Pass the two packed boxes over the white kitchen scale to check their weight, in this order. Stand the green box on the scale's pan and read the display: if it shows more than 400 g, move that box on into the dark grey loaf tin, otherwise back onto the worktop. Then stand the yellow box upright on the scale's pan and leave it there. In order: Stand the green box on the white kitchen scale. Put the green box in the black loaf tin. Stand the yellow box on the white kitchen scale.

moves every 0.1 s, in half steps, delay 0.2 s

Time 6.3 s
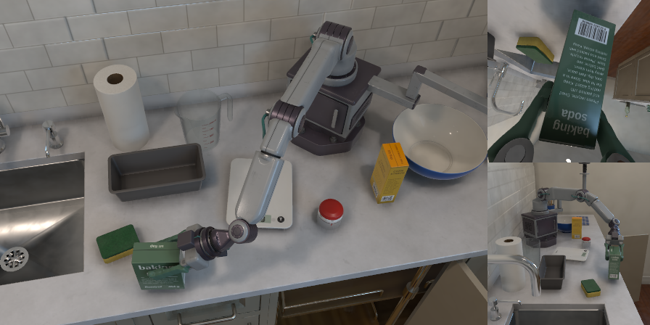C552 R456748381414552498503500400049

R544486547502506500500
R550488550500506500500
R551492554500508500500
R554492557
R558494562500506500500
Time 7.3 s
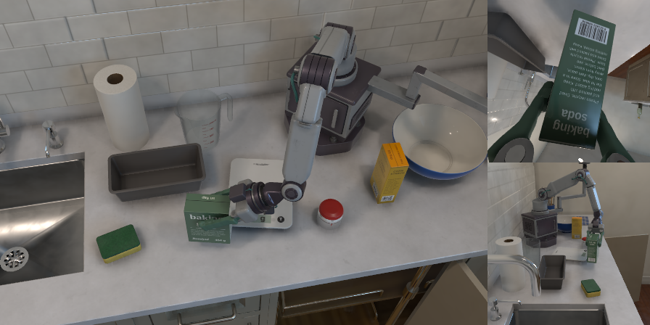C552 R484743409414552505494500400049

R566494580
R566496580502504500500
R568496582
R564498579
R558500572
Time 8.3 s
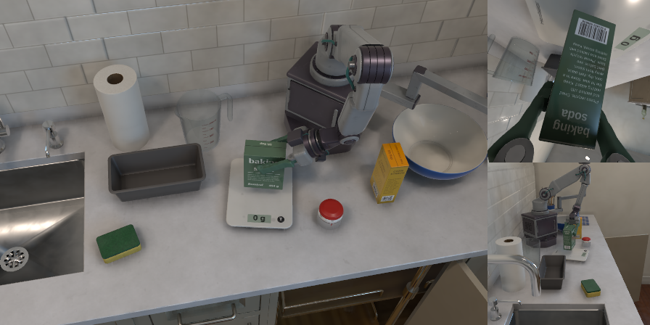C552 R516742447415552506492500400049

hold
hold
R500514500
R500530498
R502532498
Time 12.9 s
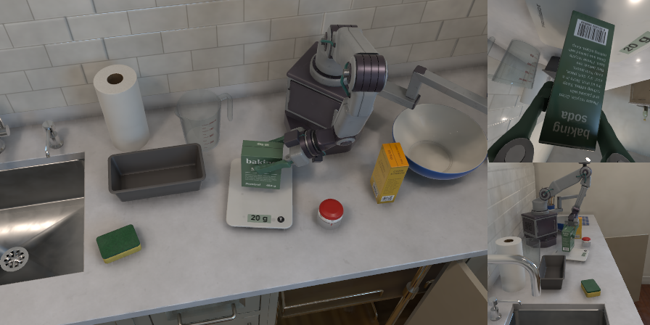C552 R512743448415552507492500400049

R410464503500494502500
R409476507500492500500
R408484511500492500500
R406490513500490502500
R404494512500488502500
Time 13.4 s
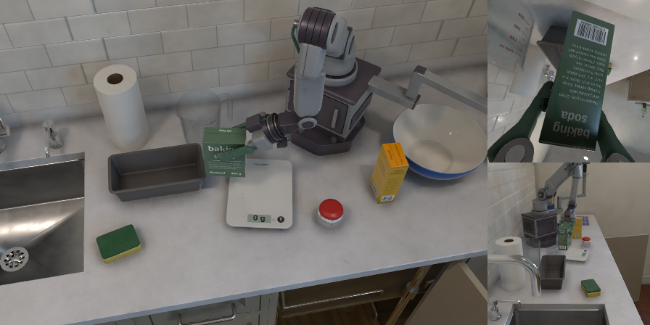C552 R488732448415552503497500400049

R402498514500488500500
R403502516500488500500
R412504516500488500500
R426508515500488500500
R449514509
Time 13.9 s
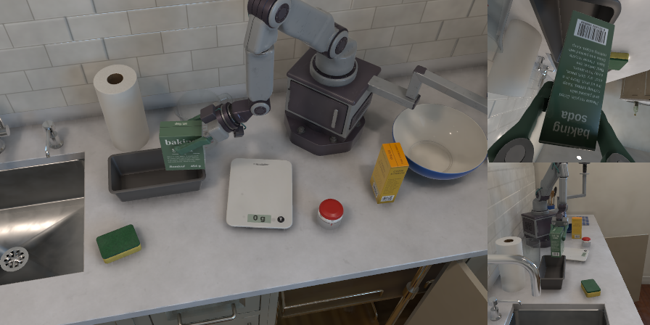C552 R462731453415552494507500400049

R471518505498496502500
R487512502
hold
hold
hold
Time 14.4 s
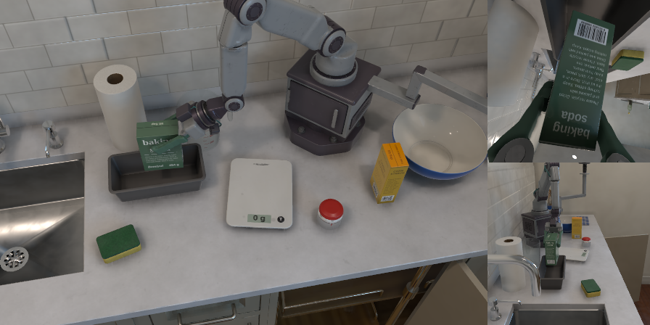C552 R450734455415551489513500401049

R500514498
R498532498
R498546500
R500552500
R502554500
R502550500
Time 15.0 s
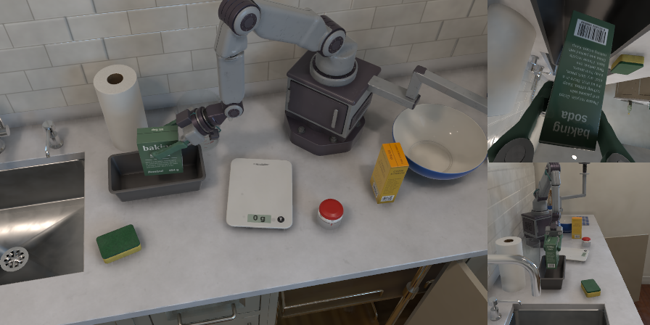C552 R449741455415551489513500401049

R500540500
R500530500
R502518500
R502510500
hold
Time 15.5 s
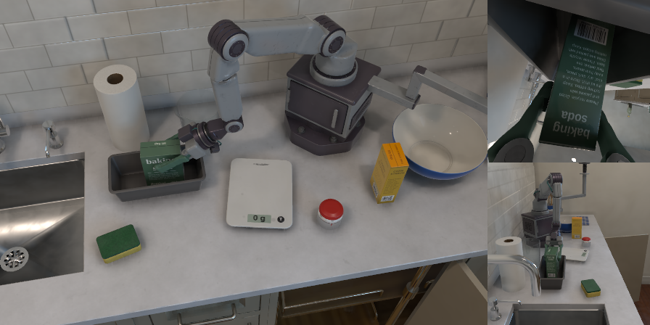C552 R449753455415551489513499401049

R500500500
hold
hold
R500498500500500500540
R500498500500500500540
R500498500500500500540
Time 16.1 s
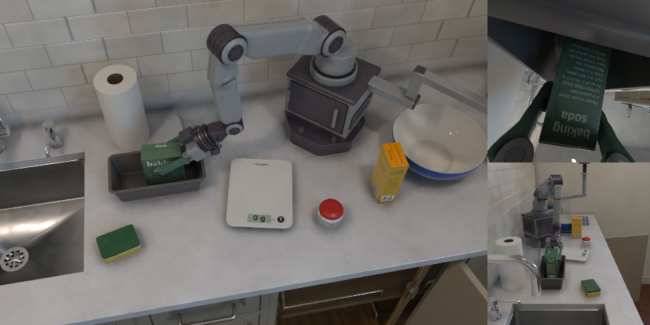C552 R449755455415551489513499401049

R502500500502500498537
hold
R500500500500500500500
hold
hold
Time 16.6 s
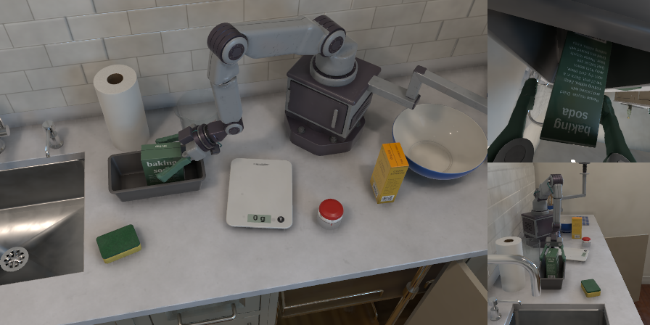C552 R449754455415552489513500401100

R504486499
R509470498498498500500
R515454495495496495500
R524442492489494492500
R537438485482488486500
R551440479477482479500
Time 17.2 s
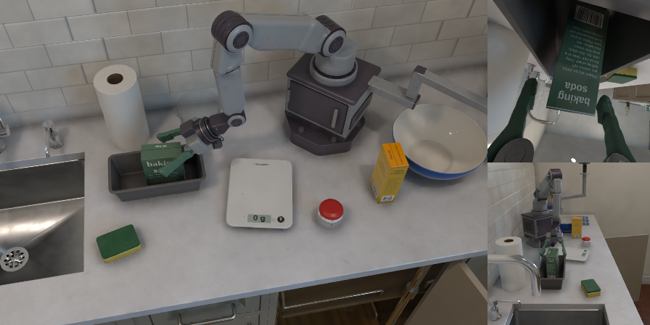C552 R452747454416553486515497401100

R562448473472480474500
R573460469467478469500
R578480466466476463500
R580494464469476458500
R582508465472476454500
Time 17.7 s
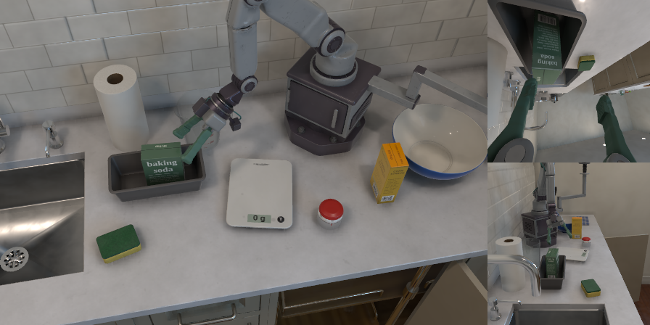C552 R468733447434563458527468409100

R586516467476478453500
R591520472481478450500
R596522477486478446500
R603522483490480445500
R606520488496480444500
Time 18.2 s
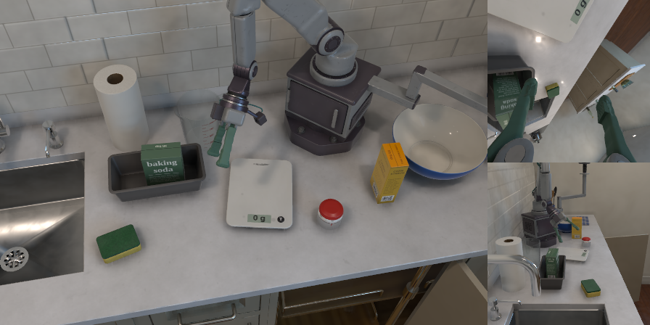C552 R491736439475571434524438425100

R609518492502480445500
R611518496508482447500
R612518501514482450500
R613518503519482451500
R613516507525482454500
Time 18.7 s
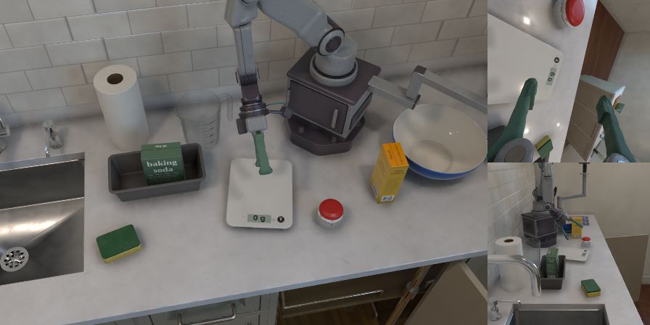C552 R520741437522572434503432426100

R610516509529482457500
R610514511532480459500
R611514515535480464500
R609514517539480469500
R606512518542482471500
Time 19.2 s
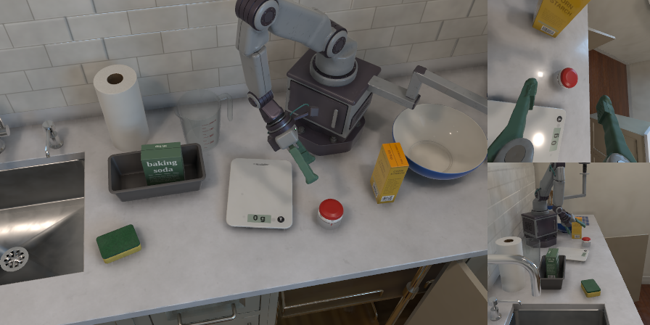C552 R550745439559570460494454411100

R603512517541482477500
R600510519538482481500
R588508517533486486500
R573506514524490490500
R553504508513494494500
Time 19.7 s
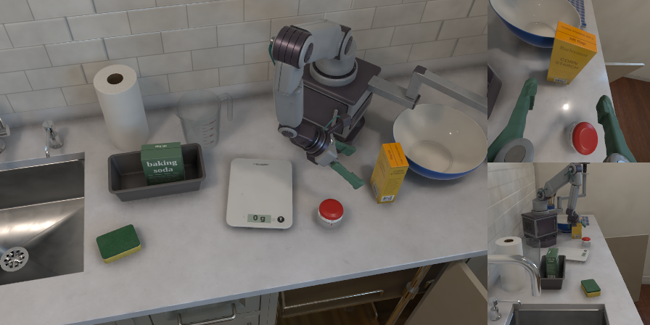C552 R577748444578563496503490401100

R534502504507496497500
R516500501
hold
R502500500
hold
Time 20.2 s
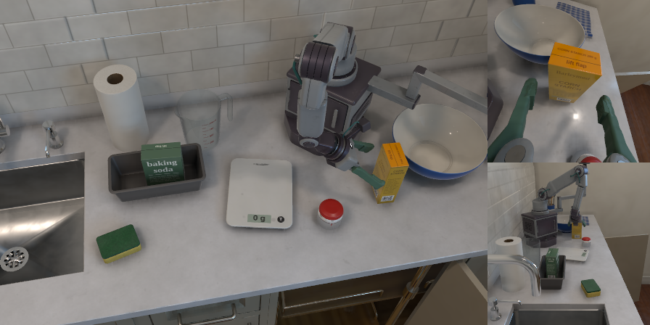C552 R588749445580560506508500400100

R502500500
R514500501500498500500
R530500502500496500500
R540500504500496500500
R544500506500494500500
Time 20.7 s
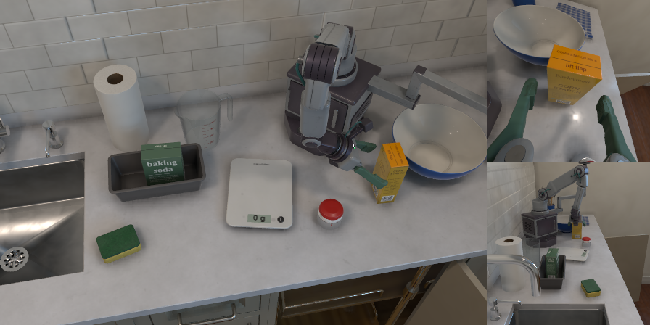C552 R590749445580560507509500400100

R540500505
R532500504500498500460
R522498502500500500460
R514498501500500500460
R506500501500500498460
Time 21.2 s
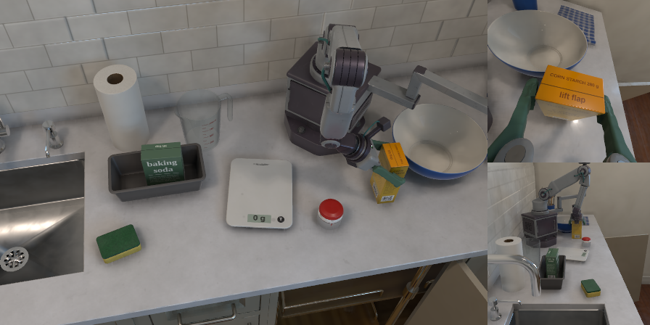C552 R600749447579560510512500401090

R502500500500500498490
R500500500500500500490
R500500500500500500490
hold
hold
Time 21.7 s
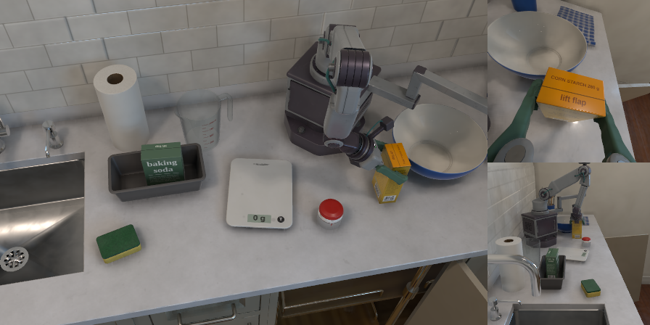C552 R602749447579560510512500401082

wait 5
R498486500
R492474499500502500500
R472464497500508500500
R450460497500514498500
R429468497500518498500
R419480499502520498500
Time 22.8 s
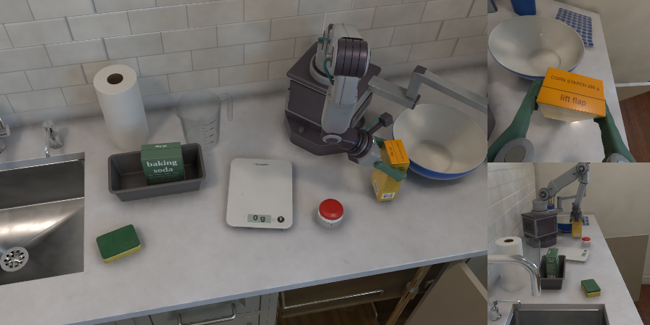C552 R599744447579560508509500400082

R416490500502524498500
R416496502502526500500
R415498506502528500500
R415498508502530500500
R417498509502532500500
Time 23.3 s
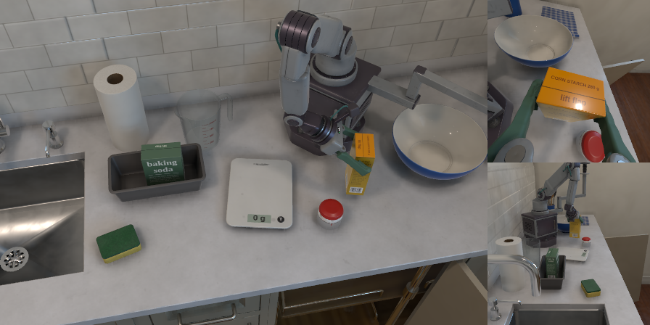C552 R578739446580559492489501401082

R419496507502534500500
R424496504500536500500
R427494500500538502500
R429494497500538502500
R432494493498538502500
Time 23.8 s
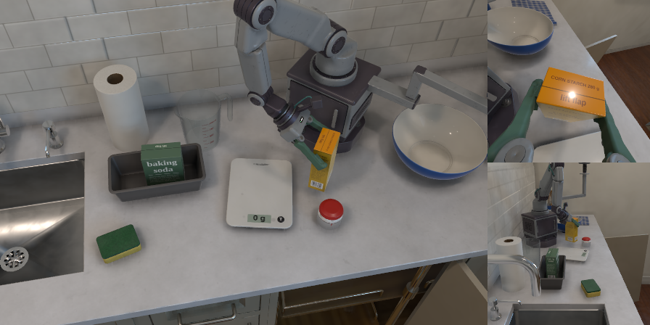C552 R555738448574560468459502409082

R436492494498538502500
R436492494500538502500
R436492494500538502500
R436494494498538500500
R438494496498538500500
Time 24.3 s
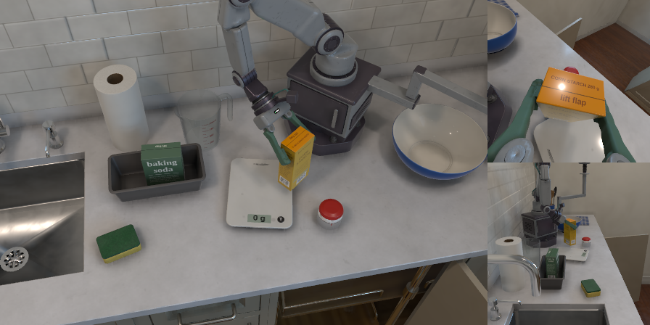C552 R537736447557560444430501429082

R440494497500538500500
R447496498500534500500
R457498500500528500500
R473504501502520500500
R486510501502512500500
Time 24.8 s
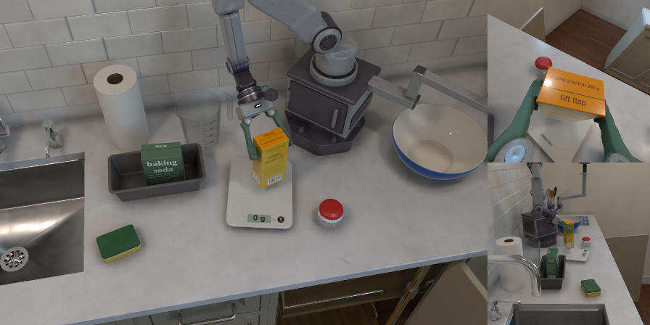C552 R521735446535560428410500457082

R494508501
R498502502500502500500
hold
R500498500
hold
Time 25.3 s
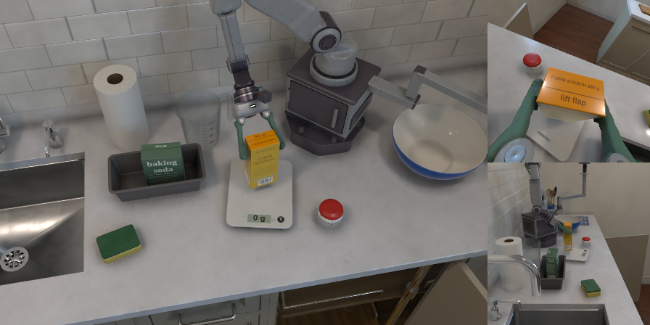C552 R517737446527560425406500467082

R500502500
R500514500
R502526500
R502530500
R500526500
R500518500
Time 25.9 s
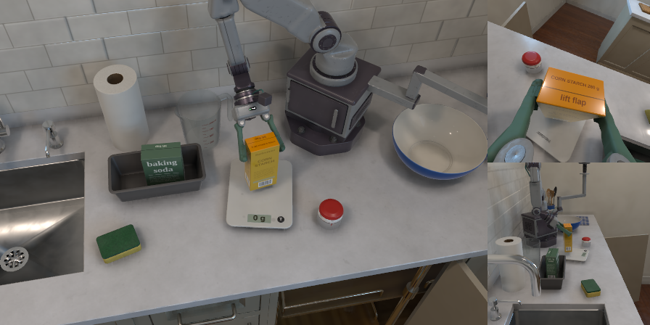C552 R517740446527560425406500467082

R500510500
hold
hold
R500502500500500500518
hold
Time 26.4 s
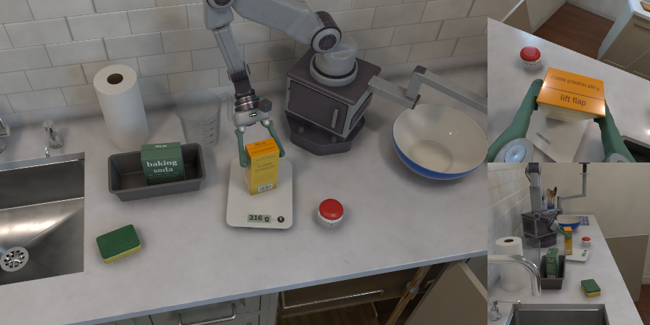C552 R517744446526560425406500467082

hold
hold
R500500502
R495496515
R490492531502498502500
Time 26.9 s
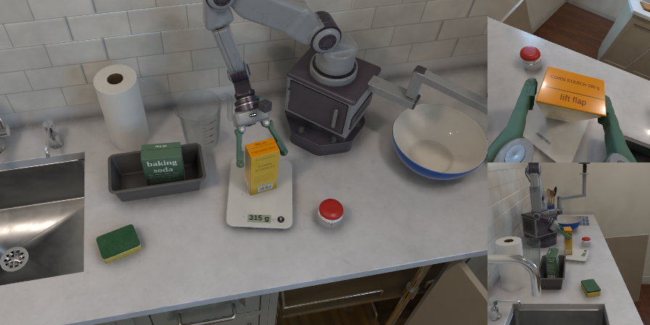C552 R517744446526560425406500467100

R483488546501496504500
R479484555501494506500
R478482561502494511500
R478484563504492513500
R479484557504492511500
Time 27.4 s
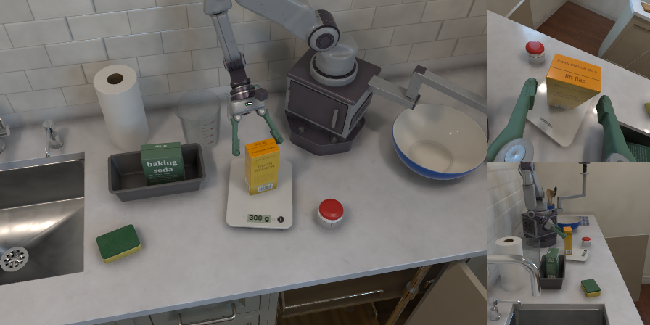C552 R513742456527561425407497465100

R482486552504492511500
R486490542502492509500
R488492530503494507500
R493496517501496504500
hold
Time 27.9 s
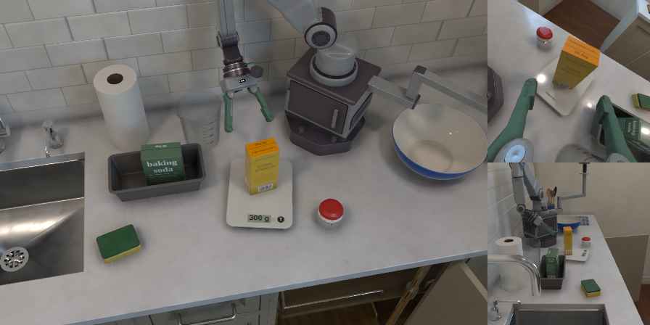C552 R508738470525566429410489458100

hold
hold
hold
hold
hold
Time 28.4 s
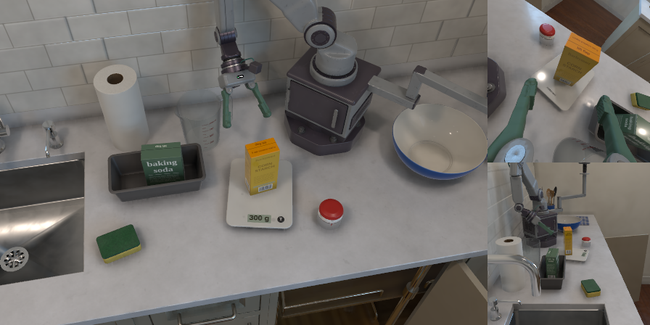C552 R508737473525567430411487456100

hold
hold
hold
hold
hold
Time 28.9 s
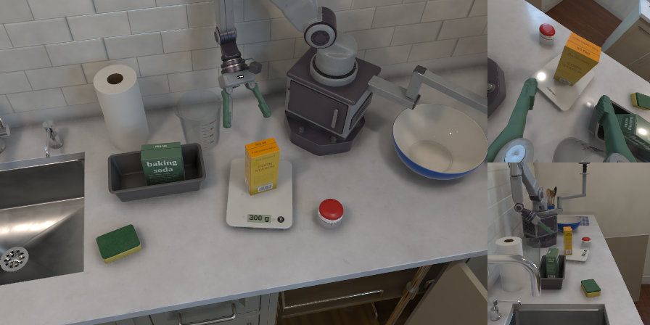C552 R508737473525567430411487456100

done
